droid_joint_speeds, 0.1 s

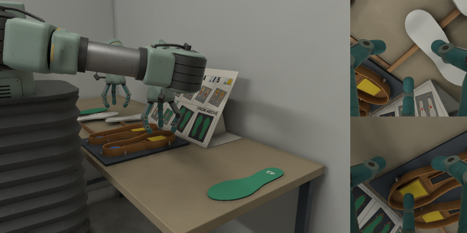R joints 78 22 -82 102 -140 118 95, 473 -60 897, 1 0 -100, -56 83 -1, 70, tips 0 -43 146, 37 22 146, -37 21 147. L joints 72 59 -72 102 -136 119 80, 464 355 902, -6 -1 -100, 19 98 -2, 70, tips 0 43 147, 37 -21 147, -37 -21 147. Torso joints 354. Base. Camera 42 -866 1176, 50 83 -26, 86 -52 -1

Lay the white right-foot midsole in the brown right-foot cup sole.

[0.03, 0.58, 0.05, 0.48, 0.11, 0.02, -0.10, 0.51, 0.000, 0.000, 0.000, 0.000, 0.000, 0.000, 0.000, 0.000, 0.000, 0.07, -0.28, -0.20, -0.79, 0.08, -0.16, -0.88, 0.51, 0.000, 0.000, 0.000, 0.000, 0.000, 0.000, 0.000, 0.000, 0.000, 0.000, 0.000, 0.000, 0.00]
